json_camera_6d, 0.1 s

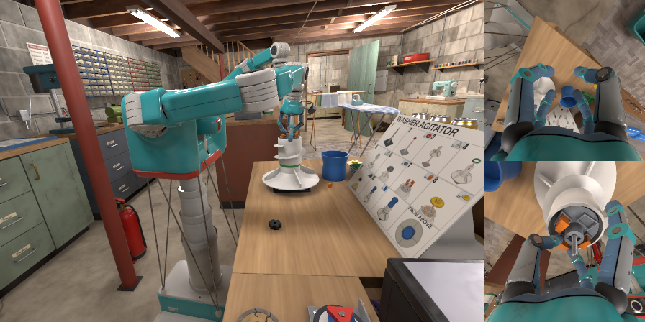R 184 -114 848, -1 87 50, -99 -7 11, 14, tips 0 -13 122, 76 0 121, 0 14 122, -76 0 122. L 195 -315 1088, 8 95 31, 28 -32 91, 44, tips 0 29 123, 29 0 123, 0 -29 123, -29 0 123. Base. Camera 380, -8 -95 -30
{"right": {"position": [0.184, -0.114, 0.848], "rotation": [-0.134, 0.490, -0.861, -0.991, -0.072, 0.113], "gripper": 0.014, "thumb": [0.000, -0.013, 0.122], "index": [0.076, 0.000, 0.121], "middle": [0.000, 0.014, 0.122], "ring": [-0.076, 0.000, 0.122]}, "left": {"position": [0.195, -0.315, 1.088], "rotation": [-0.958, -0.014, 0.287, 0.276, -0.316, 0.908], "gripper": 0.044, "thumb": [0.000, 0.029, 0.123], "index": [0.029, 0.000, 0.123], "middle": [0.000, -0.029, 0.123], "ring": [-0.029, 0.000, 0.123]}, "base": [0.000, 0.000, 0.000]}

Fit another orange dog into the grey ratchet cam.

{"right": {"position": [0.185, -0.109, 0.849], "rotation": [-0.133, 0.490, -0.862, -0.991, -0.072, 0.112], "gripper": 0.000, "thumb": [0.000, 0.001, 0.114], "index": [0.076, 0.000, 0.121], "middle": [0.000, -0.005, 0.110], "ring": [-0.076, 0.000, 0.122]}, "left": {"position": [0.195, -0.315, 1.088], "rotation": [-0.958, -0.014, 0.287, 0.276, -0.316, 0.908], "gripper": 0.044, "thumb": [0.000, 0.029, 0.123], "index": [0.029, 0.000, 0.123], "middle": [0.000, -0.029, 0.123], "ring": [-0.030, 0.000, 0.123]}, "base": [0.000, 0.000, 0.000]}
